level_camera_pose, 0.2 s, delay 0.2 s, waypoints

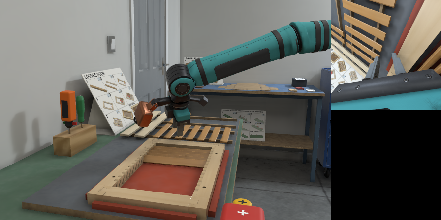R 46 301 1133, 0 86 52, 29 50 -82, 33. Camera 387, 0 20 98, 100 0 0
R511575533500586552529550418033

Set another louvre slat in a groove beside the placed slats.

R515575564493593537556534424033
